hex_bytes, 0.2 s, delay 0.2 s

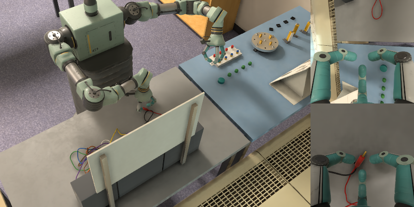R -16 1444 1090, 0 100 0, 40 0 92, 34, tips 0 -25 133, 21 13 133, -21 13 132. L 353 1229 1225, 0 83 -56, -87 28 41, 27, tips 0 22 132, 18 -11 132, -19 -10 133. Base. Camera 2317, 3 79 61, 100 -3 0

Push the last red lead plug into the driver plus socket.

7FD80084E800800800BFF800800800800800800800800800800800800800800800CF8800800800800800800800800800800800800
